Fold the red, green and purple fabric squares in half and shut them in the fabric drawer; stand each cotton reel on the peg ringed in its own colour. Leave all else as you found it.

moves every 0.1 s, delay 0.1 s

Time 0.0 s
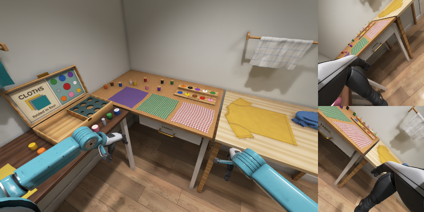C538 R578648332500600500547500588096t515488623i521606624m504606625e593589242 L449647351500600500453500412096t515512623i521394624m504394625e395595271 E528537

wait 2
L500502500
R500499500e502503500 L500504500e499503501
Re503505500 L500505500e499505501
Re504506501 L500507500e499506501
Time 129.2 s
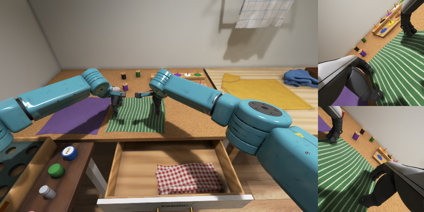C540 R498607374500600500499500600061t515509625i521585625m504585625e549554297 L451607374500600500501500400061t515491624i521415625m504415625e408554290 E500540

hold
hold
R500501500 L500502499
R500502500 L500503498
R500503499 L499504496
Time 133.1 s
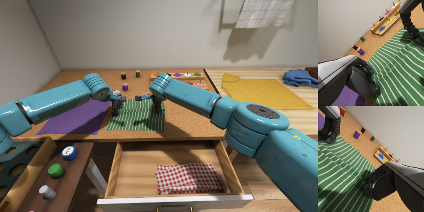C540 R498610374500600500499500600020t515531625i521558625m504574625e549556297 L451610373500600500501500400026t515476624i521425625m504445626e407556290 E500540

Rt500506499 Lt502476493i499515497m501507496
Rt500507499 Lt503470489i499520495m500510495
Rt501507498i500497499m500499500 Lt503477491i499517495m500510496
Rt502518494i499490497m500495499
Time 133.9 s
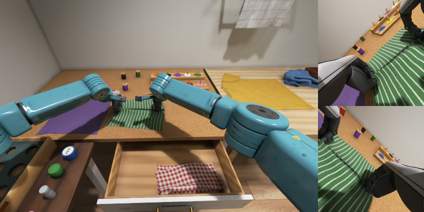C540 R498611374500600500499500600000t515544621i522554624m504565623e549556296 L451611373500600500501500400000t518457620i520440623m504450624e407556290 E500540

Rt504520490m500498500 Lt500481492i500513496
Ri496484493 Lt500480491m501513494
Rt505518492i496484493m500498500 Li500514495
Ri496483493 Lt500479490i499515494
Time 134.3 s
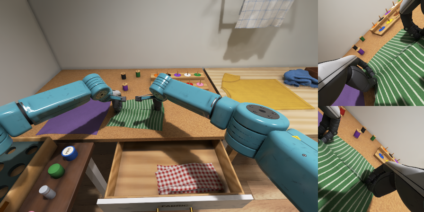C540 R498611374500600500499500600000t512548620i523554624m504563623e549556297 L451610373500600500501500400000t519456621i521439624m504452625e407556290 E500540

Rt506518491i496482492m500497499
Rt505517492i492486494m500496499
Rt506517491i493485493
Ri495483492
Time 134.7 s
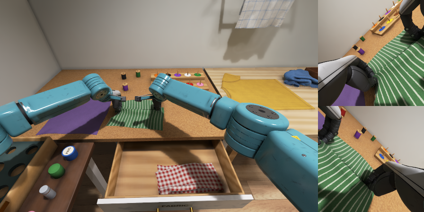C540 R498611374500600500499500600000t512551620i526550624m504564623e549556296 L451610373500600500501500400000t520456621i520439624m506453625e407556290 E500540

Rt506518491i492486494m500495499
Ri494485493m500495498
Ri496483492
Ri496482491m501494498
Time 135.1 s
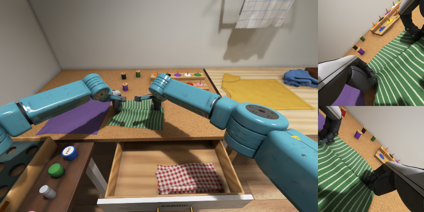C540 R497611374500600500499500600000t510551620i521551625m504564624e549556297 L451610373500600500501500400000t520456621i520439624m506453625e407556290 E500540

Rt509519491
hold
Rt509519490
Ri497481491m500493498
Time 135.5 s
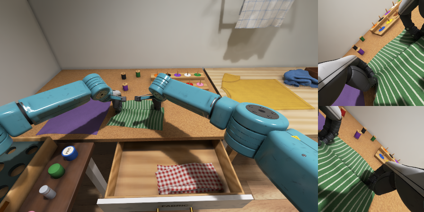C540 R498611374500600500499500600000t510551620i522550625m504563624e549556297 L451610373500600500501500400000t520456621i520439624m506453625e407556290 E500540

Rt508519490
Rm500493497
Rt508520490i497480490m500493497
R503500501 L499501500
R503497501 L499498500
R503493501 L498494500
R503489500t509521489 L498490500
R503488500 L498488500
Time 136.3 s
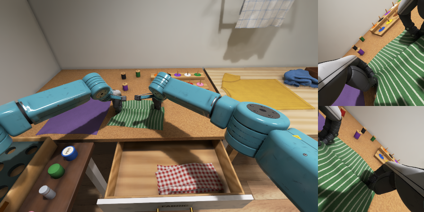C540 R498609374500600500499500600000t510551621i522550625m504563624e550555297 L451609372500600500500500400000t520456621i520439624m506453626e407555289 E500540

R502488501 L497487501
R502488501m500492497 L497488501
R502488501e503491502 L497488501
R502490501 L497490501
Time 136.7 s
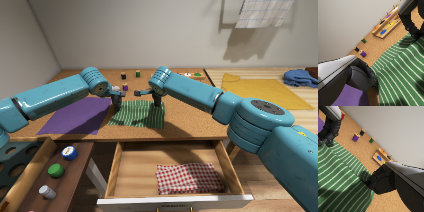C540 R498604374500600500499500600000t510551621i522550625m504563624e551552297 L451604372501600500500500400000t520456621i520439624m506453626e407553290 E500540

R502492501 L497492501
hold
hold
hold
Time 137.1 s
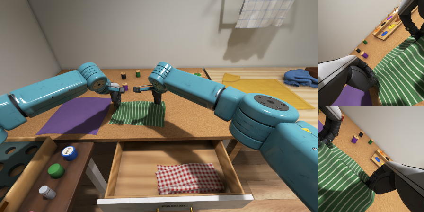C540 R498601374500600500499500600000t509551621i522550625m504563624e551551298 L451601373501600500500500400000t520456621i520439624m506453626e406552290 E500540

R502494500 L497495500
R502488499 L498488499
R502481499 L498481499
R502477499 L498477499e497486500
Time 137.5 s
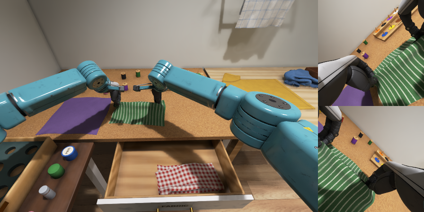C540 R498598373500600500499500600000t509551621i522550625m504563624e552549298 L452598372500600500500500400000t520456621i520439624m506453626e406550290 E500540

R501475498 L498475499
R501474497 L498474498
R502475496 L499475496
R503475493 L501475493
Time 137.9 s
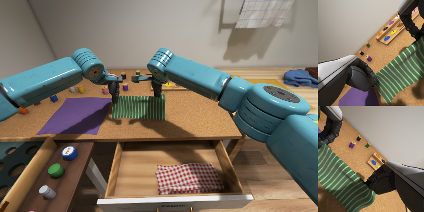C540 R498588372500600500499500600000t509551621i522550625m504563624e553544298 L452588371500600500501500400000t520456621i520439624m506453626e405545290 E500540

R506477486 L504477487
R510479480e525489501 L507480481
R512484476 L509484476
R513487474 L510486474
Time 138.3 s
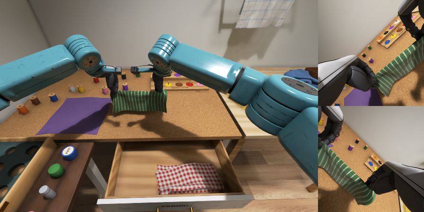C540 R500579366500600501499499600000t509551621i522549625m504563624e562540299 L454579365500600500501500400000t520456621i520439624m506453626e402542289 E500540

R513488473 L510488473
R513489472 L510489473e493492496
R513491472 L511491472e494492496
R513493472 L511493473
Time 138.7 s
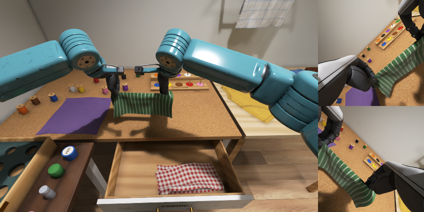C540 R505574354500600501499499600000t509551621i522549625m504563624e572539298 L459574353500600500501500400000t520456621i520439624m506453626e399539287 E500540

R513497472 L510497473
R513500473 L510500474
R513502474 L510501475
R512502474e518500495 L510502475
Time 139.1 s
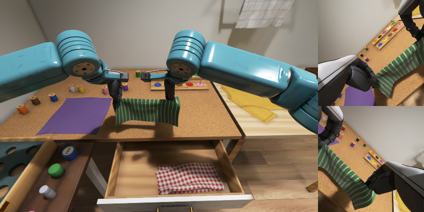C540 R510573342500600501499499600000t509551621i522549625m504563624e581540296 L464574342500600500501500400000t520456621i520439624m506453626e399539286 E500540

R512502474e517499495 L510503474
R512502475e516500495 L510503475
R511502479 L508502480
R508502485 L506501486
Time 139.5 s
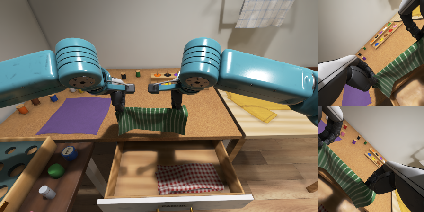C540 R515574332500600501499499600000t509551621i522549625m504563624e587540294 L469574331500600500501500400000t520456621i520439624m506453626e399539287 E500540

R505501492 L502501492
R502500497
hold
hold
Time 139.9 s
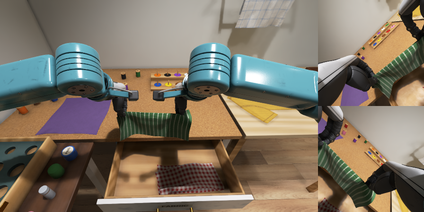C540 R516575329500600500499500600000t509551621i522549625m504563624e588540293 L470575328500600500500500400000t520456621i520439624m506453626e400540287 E500540

hold
hold
hold
hold
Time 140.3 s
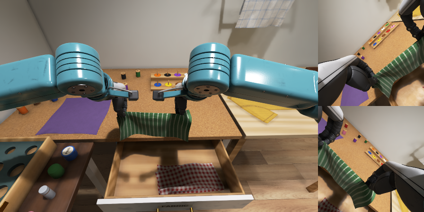C540 R516575329500600500499500600000t509551621i522549625m504563624e588540293 L470575328500600500500500400000t520456621i520439624m506453626e400540287 E500540

hold
hold
hold
hold
R501500500 L499501500501500500500
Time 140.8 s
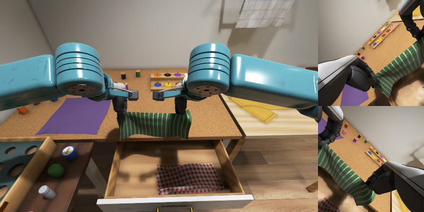C540 R516575329500600500499500600000t509551621i522549625m504563624e588540293 L470575328500600500500500400000t520456621i520439624m506453626e400540287 E500540

R501506500502500500500 L499506500503500500500e497500498
R500514499505500500500 L498513500505499500500
R500522499508500500500 L498522499507499500500
R500529499509500500500 L498529497509499500500
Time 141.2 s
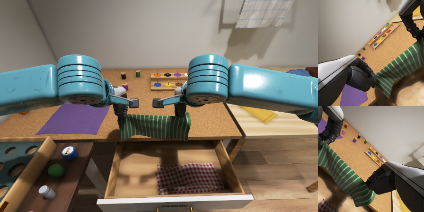C540 R516580329500600507499493600000t509551621i522549625m504563624e589544293 L470580328500600507501507400000t520456621i520439624m506453626e398542286 E500540

R500532498510500500500 L498532497510500500500
R500533498511500500500 L498533497511500500500
R500533498511499501500e503519495 L497533497511499500500
R500533498510499501500e502519495 L498533497510499500500
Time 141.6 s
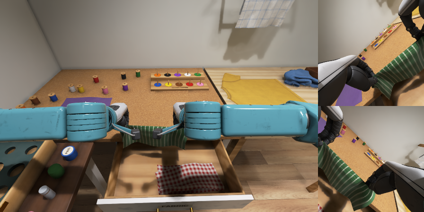C540 R516594328499598521499479598000t509551621i522549625m504563624e590553291 L470594328500598521501521402000t520456621i520439624m506453626e397552284 E500540

R500532498510500500500e499521495 L498533498510499501500
R500532498510500500500e498522495 L498532498510499501500
R500527499507500500500e498517496 L498526499507500500500
R501521500e499512497 L499521499
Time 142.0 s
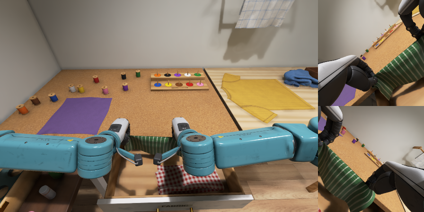C540 R515607328499594534498466594000t509551621i522549625m504563624e589561290 L469607327499594534502534406000t521456621i520439624m506453626e397561282 E500540

R501517500501500500500e499508498 L498517500
R501516500 L498516500
R501513500 L499513501
R501509501 L499509501
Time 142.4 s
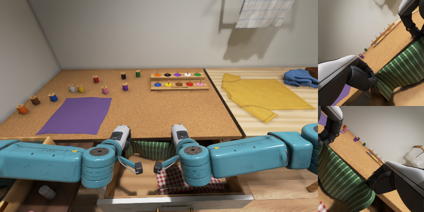C540 R515613328499594534498466594000t509551621i522549625m504563624e589564289 L469613327500594534501534406000t521456621i520439624m506453625e397564281 E500540

L499504501
R501501500 L498502500
R501500500
hold
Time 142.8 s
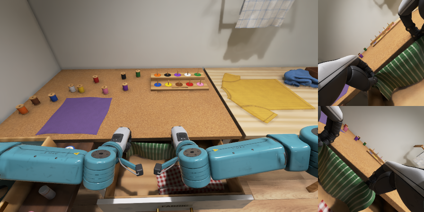C540 R515614328499594534498466594000t509551621i522549625m504563624e589565289 L469614327500594534501534406000t521456621i520439624m506453625e397565281 E500540

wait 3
R501500500 L499500500
R501501496498500500500 L499501497498499500500e500496501
R501501492496500500500 L498501492496499500500
R501502487493500499500 L498502487493500500500
